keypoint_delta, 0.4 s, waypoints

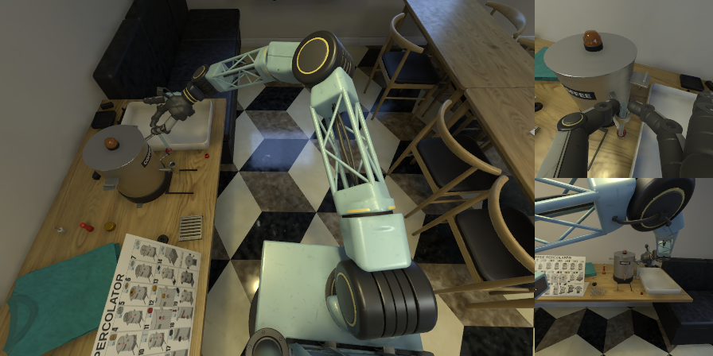R -439 692 642, -81 50 -32, -36 1 93, 11, tips 0 -19 176, 30 120 161, 0 16 178, -30 125 157. Base. Camera 925, 0 86 51, 100 0 0

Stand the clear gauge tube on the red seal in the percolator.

R500500500496500511504500489t500507499i500502498m500489497r500496503 B500500500
